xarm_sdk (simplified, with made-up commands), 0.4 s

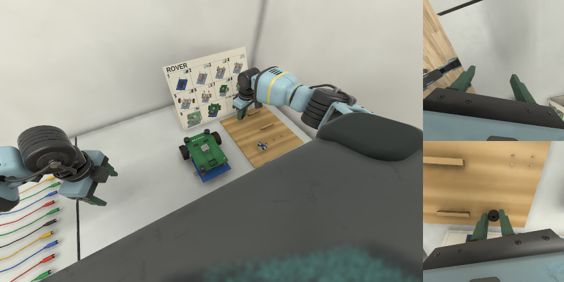R 582 -434 800, 0 0 -100, -28 96 0, 24. L 432 163 912, 1 0 -100, 88 -47 1, 78. Base. Camera 143 -34 1370, 52 -27 -81, -46 -89 0
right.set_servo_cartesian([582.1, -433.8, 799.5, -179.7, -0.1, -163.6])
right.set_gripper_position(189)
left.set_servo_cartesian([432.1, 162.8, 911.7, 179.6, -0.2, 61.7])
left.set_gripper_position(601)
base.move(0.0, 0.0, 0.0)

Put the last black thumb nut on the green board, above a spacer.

right.set_servo_cartesian([542.3, -387.6, 822.8, -180.0, -0.1, -119.7])
right.set_gripper_position(0)
left.set_servo_cartesian([432.1, 162.9, 911.2, 179.6, -0.2, 61.7])
base.move(0.0, 0.1, 0.0)
